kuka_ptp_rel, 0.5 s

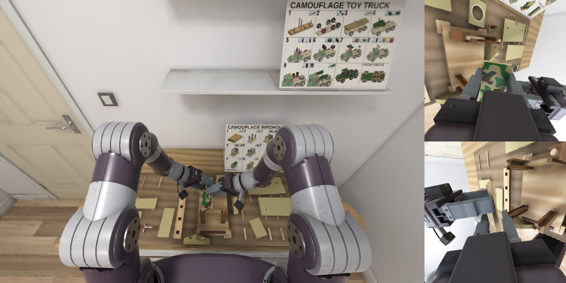R joints -4 21 30 114 88 50 -82, 385 6 232, 8 77 -63, 13 -64 -76, 30. L joints -1 22 29 108 77 43 -70, 421 36 224, 11 -67 -74, -9 -75 66, 54. Torso joints 783. Base. Camera 26 2 864, 73 1 -69, 2 -100 0

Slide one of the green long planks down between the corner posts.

R: PTP_REL {A1 -0.78, A2 0.57, A3 0.21, A4 -0.54, A5 1.04, A6 -0.32, A7 0.03}
R: GRIP(0.0)
L: GRIP(44.0)
